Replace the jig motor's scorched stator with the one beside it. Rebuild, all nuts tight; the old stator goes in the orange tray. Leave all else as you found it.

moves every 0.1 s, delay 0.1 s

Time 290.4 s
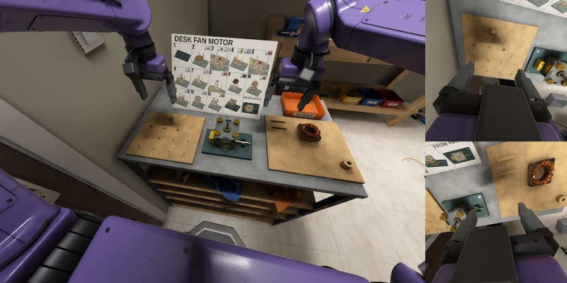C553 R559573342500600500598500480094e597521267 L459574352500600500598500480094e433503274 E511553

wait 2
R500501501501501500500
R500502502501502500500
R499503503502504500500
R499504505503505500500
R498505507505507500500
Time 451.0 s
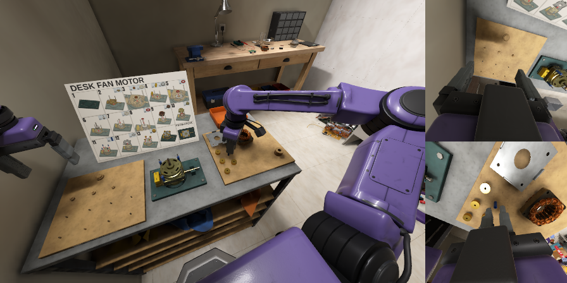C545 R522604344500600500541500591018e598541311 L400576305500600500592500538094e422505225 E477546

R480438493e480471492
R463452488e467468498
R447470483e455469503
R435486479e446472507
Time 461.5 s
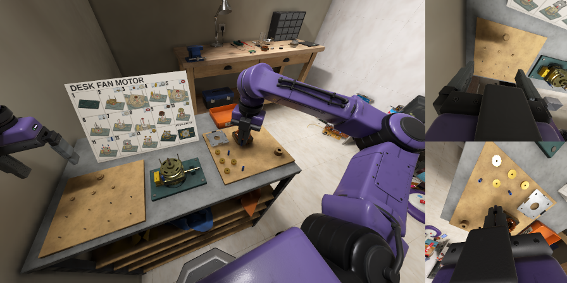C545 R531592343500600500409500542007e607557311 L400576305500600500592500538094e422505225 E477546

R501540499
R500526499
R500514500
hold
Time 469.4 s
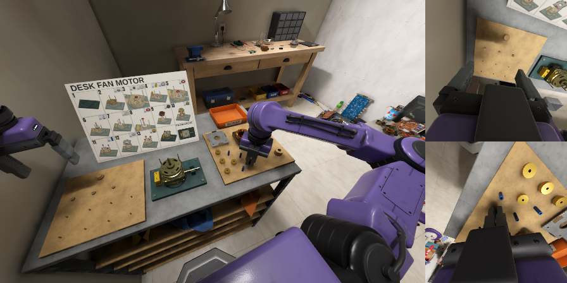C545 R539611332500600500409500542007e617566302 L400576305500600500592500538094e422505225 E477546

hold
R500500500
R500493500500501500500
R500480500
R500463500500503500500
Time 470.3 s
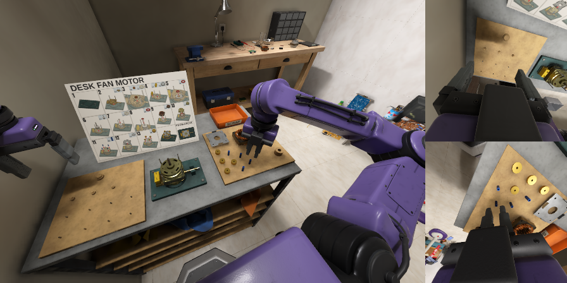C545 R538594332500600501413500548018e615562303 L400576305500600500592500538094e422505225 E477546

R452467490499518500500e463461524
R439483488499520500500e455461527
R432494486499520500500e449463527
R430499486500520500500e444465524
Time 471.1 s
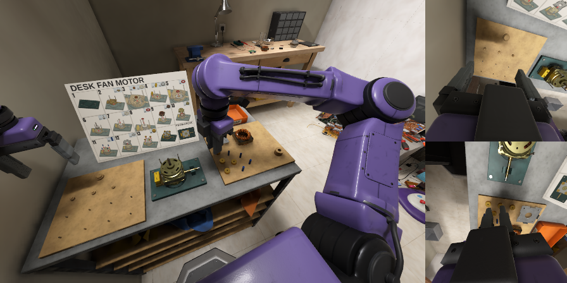C545 R502583325501600500439501579018e587539317 L400576305500600500592500538094e422505225 E477546

R428501486501520501500e433479503
R430501486501519501500e434483500
R434501486501519501500e437488497
R447501489500515502500e450491495
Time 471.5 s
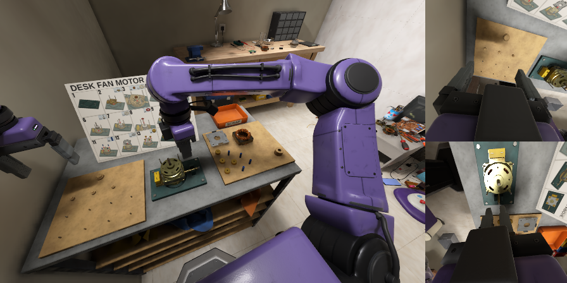C545 R483583322501600500455501589018e566531319 L400576305500600500592500538094e422505225 E477546

R466501493
hold
R495501499500502501500
hold
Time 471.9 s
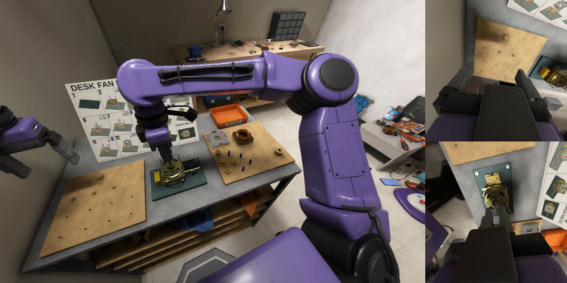C545 R469583319500600500467500594018e554529318 L400576305500600500592500538094e423505225 E477546

hold
R499500500
R499504500500500500540
R500511501500500500540
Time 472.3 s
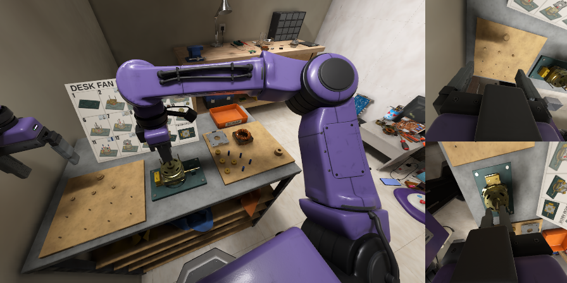C545 R469584319500600500468500595019e553529317 L400576305500600500592500538094e422505225 E477546

R500519501500500500540
R500523501500500500532
R500528500
R500533500e499515510
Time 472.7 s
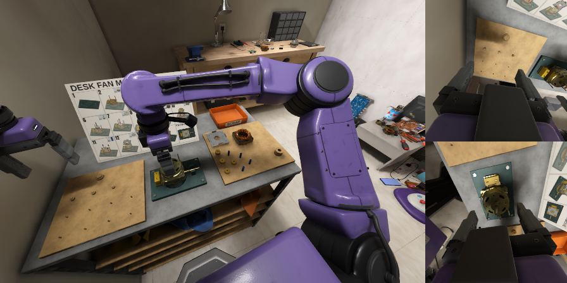C545 R469589319500600500468500595090e553530318 L400576305500600500592500538094e422505225 E477546

R500534500
R500532500
R500523500
R501514500
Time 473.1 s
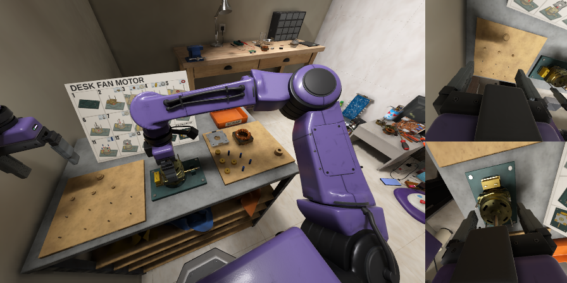C545 R469599319500600500468500595090e552534321 L400576305500600500592500538094e422505225 E477546

hold
hold
hold
hold
R500500500500500500460
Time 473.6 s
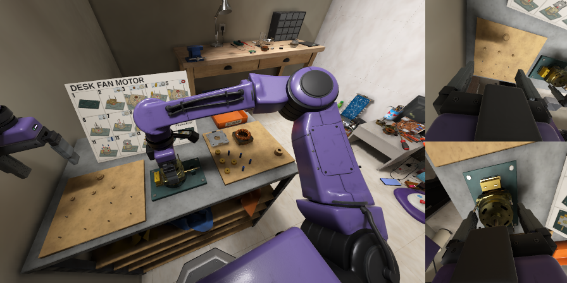C545 R469602319500600500468500595090e552536322 L400576305500600500592500538094e422505225 E477546

R500500500500500500460
R500500500500500500460
R500500500500500500490
R500495500500500500490
R500486499500500500490
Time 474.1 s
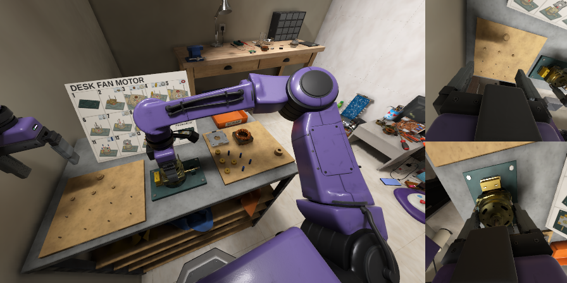C545 R469602319500600500468500595076e552536322 L400576305500600500592500538094e422505225 E477546

R500474499
R500463499e503487492
R500456499e502486490
R500454500
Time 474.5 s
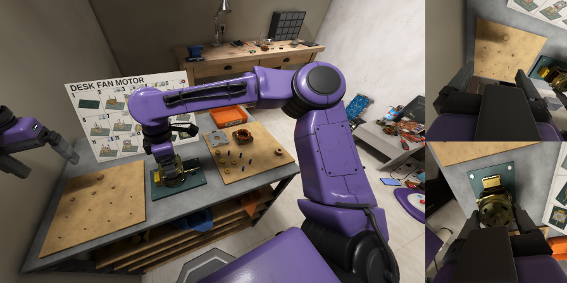C545 R469596319500600500468500595076e553533320 L400576305500600500592500538094e422505225 E477546

R500462500
R500475500
hold
hold
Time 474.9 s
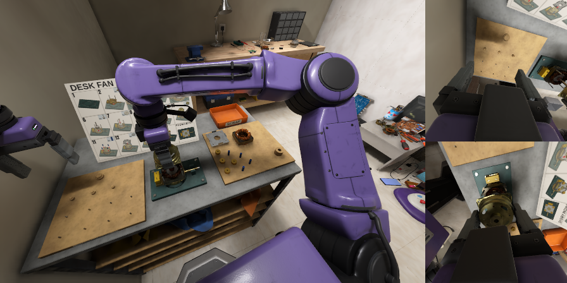C545 R469582319500600500468500595076e553529317 L400576305500600500592500539094e422505225 E477546

R500499500
hold
hold
R517500508
R534500517
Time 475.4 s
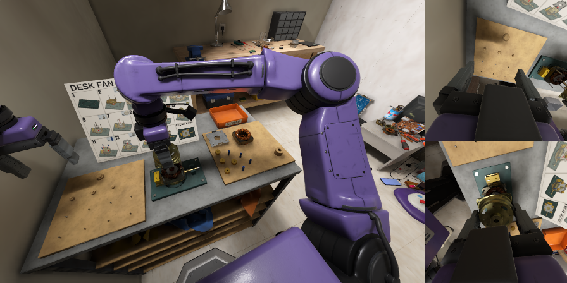C545 R469582319500600500468500595076e553528317 L400576305500600500592500538094e422505225 E477546

R551500525e551509506
R560499529e557513505
R564499530e559516502
R565500531
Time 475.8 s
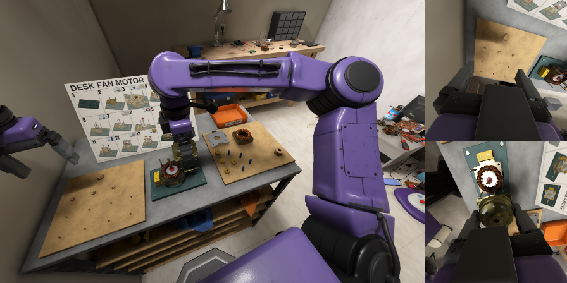C545 R484582326499600500468500595076e565530318 L400576305500600500592500538094e422505225 E477546

R565500531
R565500531
R566500531e552522489
R566500531e549525488
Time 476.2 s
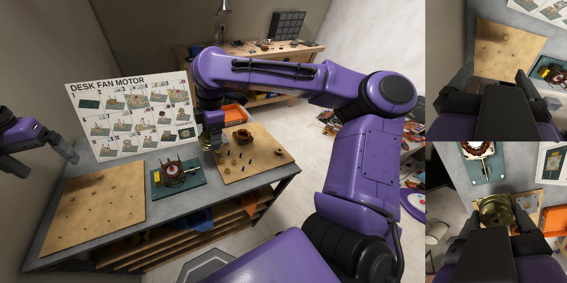C545 R504582336499600500468500595076e584536317 L400576305500600500592500538094e422505225 E477546

R566500531
R565500531
R565499531
R566499531
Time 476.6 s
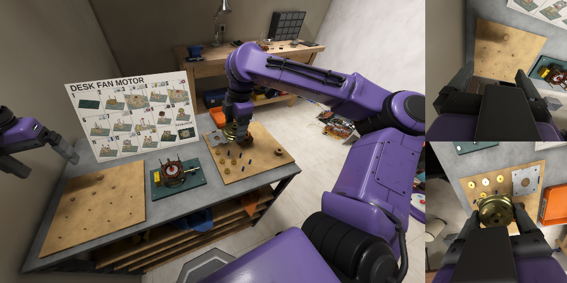C545 R522582345499600500468500595076e598544313 L400576305500600500592500538094e422505225 E477546

R566499532
R566500532
R566501532e522524487
R564505530
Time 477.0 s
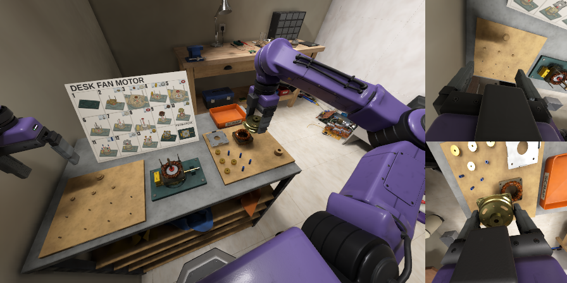C545 R545582356500600500468500595076e608551307 L400576305500600500592500538094e422505225 E477546

R555519526
R543536521
R527552513
R514561507
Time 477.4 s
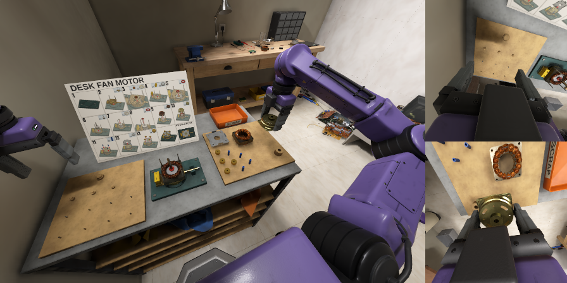C545 R562589364500600500468500595076e614558304 L400576305500600500592500538094e422505225 E477546

R506560502
R502554501
R501542500
R500531500
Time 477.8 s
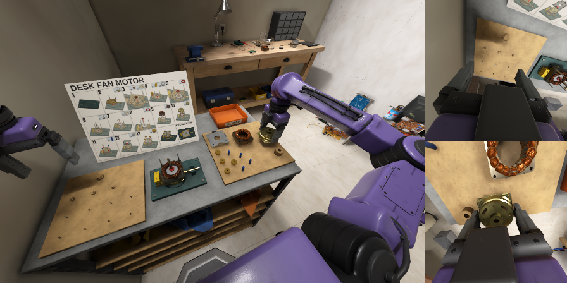C545 R564607365500600500468501595076e617565301 L400576305500600500592500538094e422505225 E477546

R500518500
hold
hold
hold
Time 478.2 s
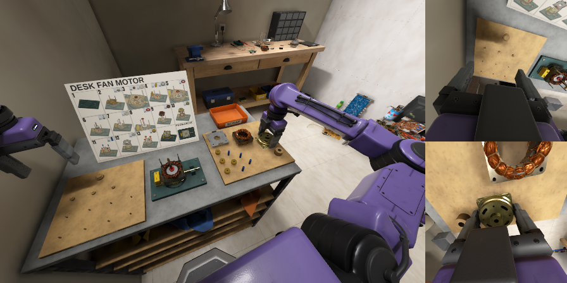C545 R564613365500600500468500595076e618567301 L400576305500600500592500538094e422505225 E477546

hold
R500501500500500501514
hold
hold
hold
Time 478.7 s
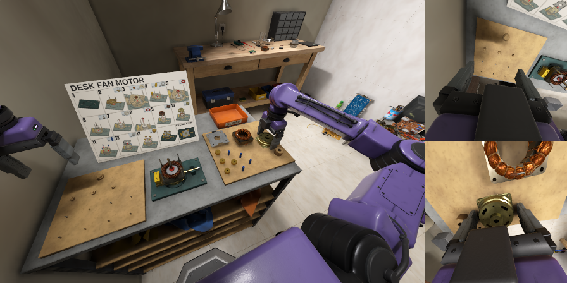C545 R564614365500600500468500595090e618567301 L400576305500600500592500538094e422505225 E477546

R500493499
R500480499
R500465500
R500451500
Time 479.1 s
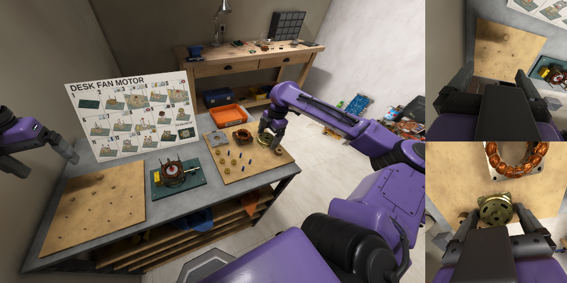C545 R564610365499600500468500595090e618567300 L400576305500600500592500538094e422505225 E477546

R497442499
R494435497
R483441491
R466456483e485476511
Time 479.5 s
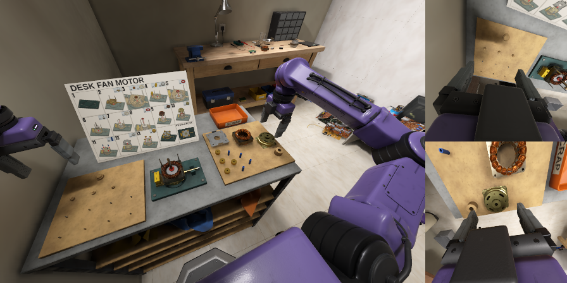C545 R564595364499600500468500595090e616562302 L400576305500600500592500538094e422505225 E477546

R450473476e483478513
R440487471
R436495469
R434499468
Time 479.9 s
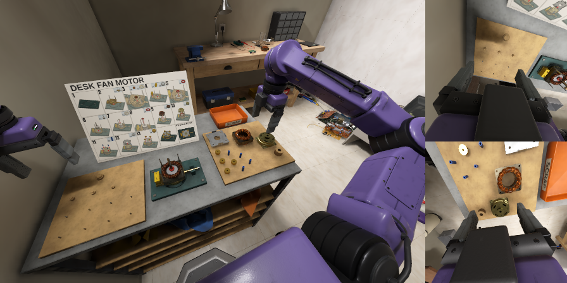C545 R551584358500600500468500595090e611555306 L400576305500600500592500539094e422505225 E477546

R434500467
R434501467e468476517
R434501467e464477517
R433501467e459477517
